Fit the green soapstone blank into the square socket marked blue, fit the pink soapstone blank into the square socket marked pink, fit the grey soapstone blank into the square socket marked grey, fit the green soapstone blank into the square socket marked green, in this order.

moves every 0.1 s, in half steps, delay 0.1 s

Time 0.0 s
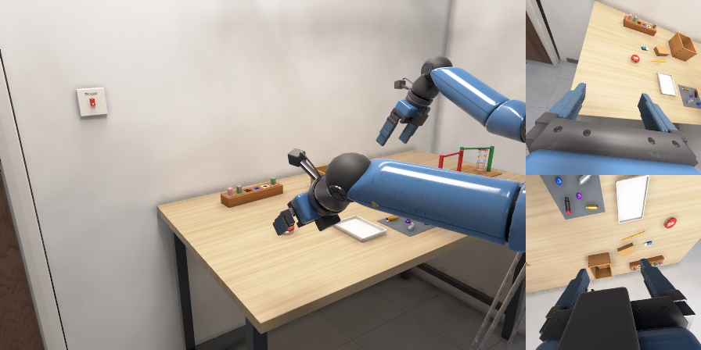C518 R594571528468588535417492444094e641544437 L517587431474563573588484544094e589541332

hold
B502500504
B507498514
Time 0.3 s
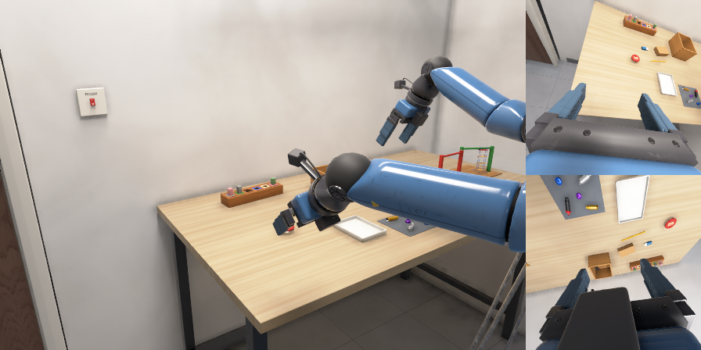C518 R594571528468588535417492444094e641544437 L517587430474563573588484545094e589541332

B515497528
B522495542
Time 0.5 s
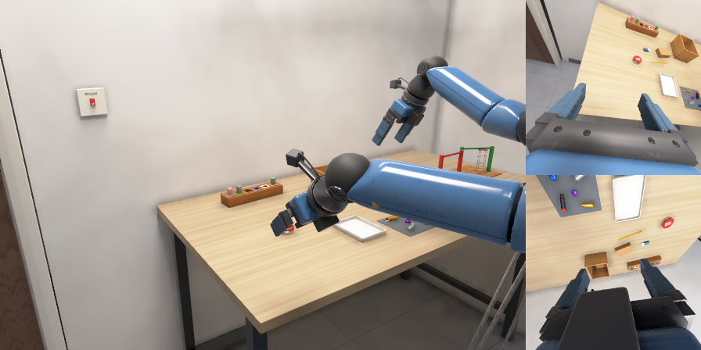C518 R589570528467588534419492442094e640544438 L515587429472563573587484547094e590541333

B528495553
B533494561
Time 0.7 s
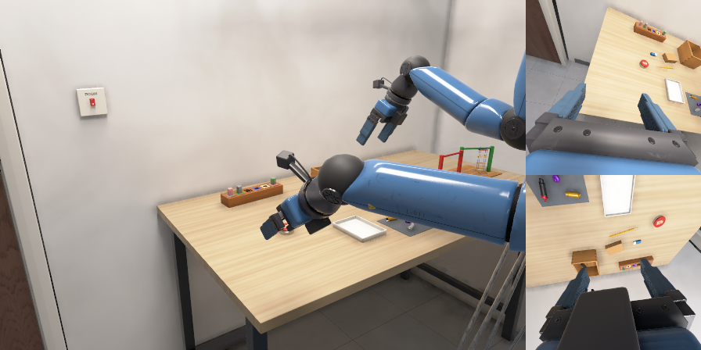C518 R575570530464588532424492436094e633544443 L508587425467563570583484553094e590541335

B536494567
B536493570
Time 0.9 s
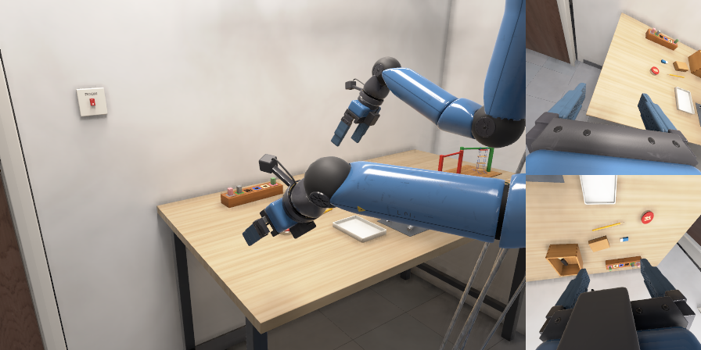C518 R555571531462588528430492429094e622544449 L499587421460563567578484561094e589541338

B536494570
B535494567
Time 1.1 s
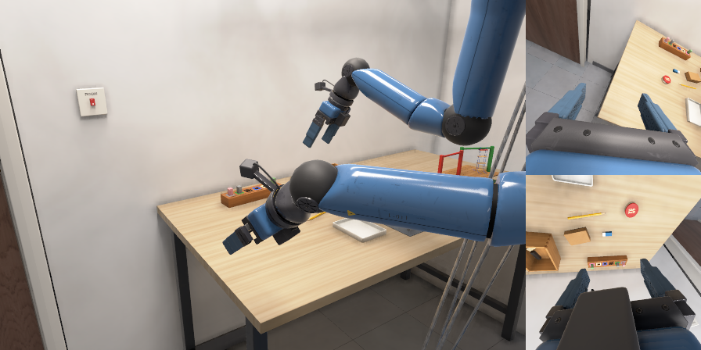C518 R534571530459588523438492422094e610544456 L490587414453563562571484569094e589541341

B532494561
B527495552
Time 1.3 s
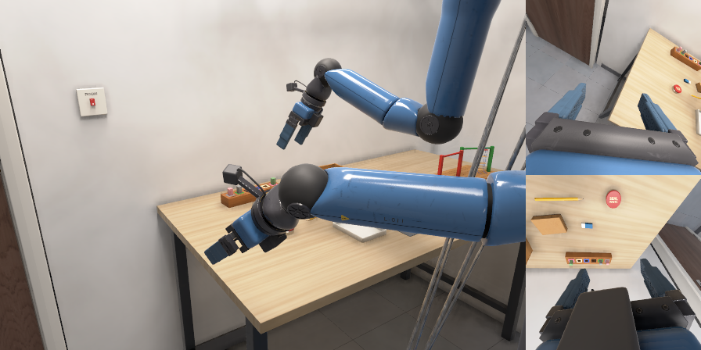C518 R514571526457588519446492416094e597544460 L482587406447563557563484576094e588541344

B521496541
B514497528
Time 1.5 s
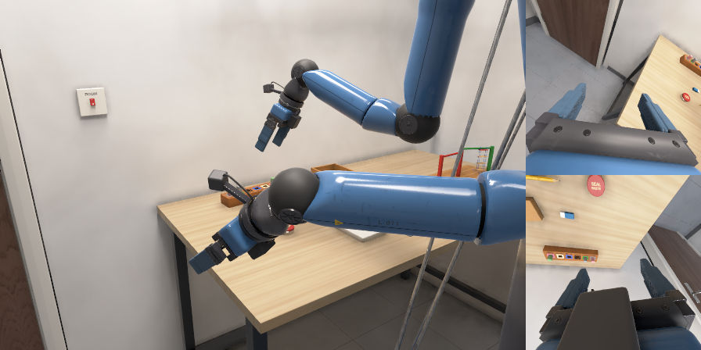C518 R499571522456588516453492412094e586544463 L476588400443563553557484580094e587541346

B507498514
hold
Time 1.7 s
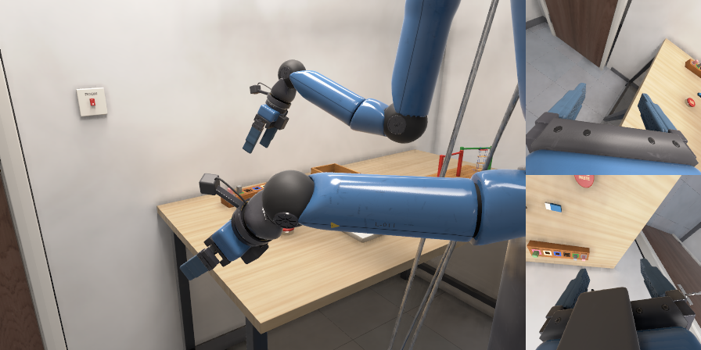C518 R492571520455588514456492411094e580544464 L474588397442563551554484582094e586541348

hold
hold
